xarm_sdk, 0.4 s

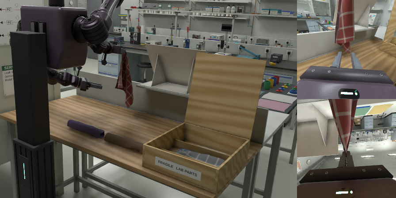R 556 16 1286, 98 -1 -19, 1 100 0, 2. L 439 97 1068, 76 -60 -24, -62 -79 0, 30. Base. Camera -943 -1225 1544, 79 55 -28, 58 -82 4
right.set_servo_cartesian([556.3, 16.0, 1285.9, -179.4, 79.0, -180.0])
right.set_gripper_position(15)
left.set_servo_cartesian([438.7, 96.8, 1067.8, 179.9, -76.1, -38.0])
left.set_gripper_position(233)
base.move(0.0, 0.0, 0.0)

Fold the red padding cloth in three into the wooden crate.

right.set_servo_cartesian([560.3, 16.6, 1286.1, -179.4, 79.0, -180.0])
right.set_gripper_position(0)
left.set_servo_cartesian([443.2, 98.3, 1067.4, 179.9, -76.1, -38.0])
base.move(-2.7, -0.6, 0.0)
